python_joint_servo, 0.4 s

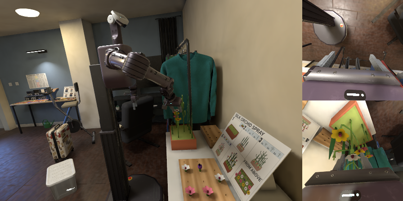R joints 73 61 -105 123 -30 -18 77, 416 -84 287, 32 50 -81, -85 53 0, 47. L joints 51 120 -135 137 -11 -28 74, 45 365 209, 0 0 -100, 0 100 0, 110. Torso joints 924. Base. Camera 310 -1070 614, -7 97 -24, 99 4 -10
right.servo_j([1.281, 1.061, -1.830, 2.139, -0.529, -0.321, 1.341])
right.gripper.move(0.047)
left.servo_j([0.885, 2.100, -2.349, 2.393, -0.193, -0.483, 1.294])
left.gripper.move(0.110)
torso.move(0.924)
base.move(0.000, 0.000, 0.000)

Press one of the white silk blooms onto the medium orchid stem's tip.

right.servo_j([1.297, 1.066, -1.817, 2.158, -0.572, -0.323, 1.371])
right.gripper.move(0.037)
left.servo_j([0.882, 2.105, -2.349, 2.395, -0.190, -0.481, 1.288])
